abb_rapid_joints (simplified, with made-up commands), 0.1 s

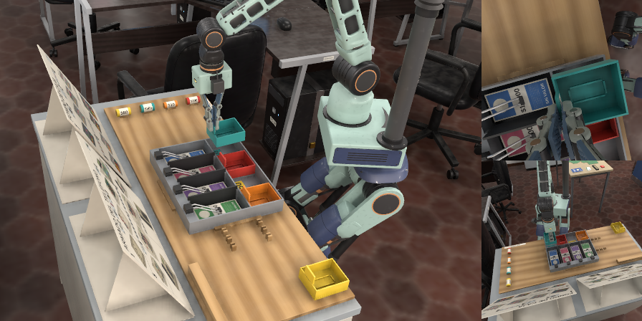R joints -23 18 -8 107 2 58 81, 444 123 142, -6 -2 -100, -92 -39 6, 4. Torso joints 290. Base. Camera 454 1570 1103, -6 -80 -60, -100 2 7
MoveAbsJ [-23.1,18.1,-7.6,107.4,2.4,58.2,81.3], v10, fine, tool0;
g_MoveTo 3.7;
Set_torso [289.8];
Set_base [0.0,0.0,0.0];

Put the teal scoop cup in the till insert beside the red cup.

MoveAbsJ [-23.4,19.3,-7.7,107.5,2.0,57.5,81.7], v50, fine, tool0;
g_MoveTo 0.0;
